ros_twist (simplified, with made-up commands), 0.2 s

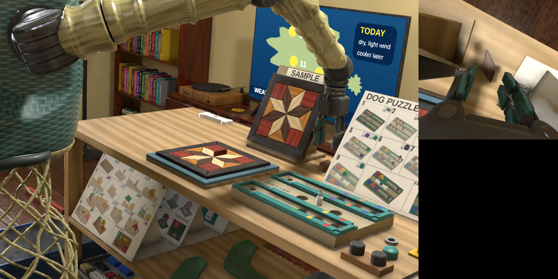R 919 -209 990, -1 -1 -100, 36 -93 0, 54. Base. Camera -195 -1618 1486, 43 86 -28, 90 -43 7

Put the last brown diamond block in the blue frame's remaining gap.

twist: {linear: {x: 0.024, y: 0.005, z: -0.089}, angular: {x: 0.00, y: 0.01, z: -0.03}}
gripper: {position: 0.054}
cmd_vel: {linear: {x: 0.000, y: 0.000}, angular: {z: 0.00}}
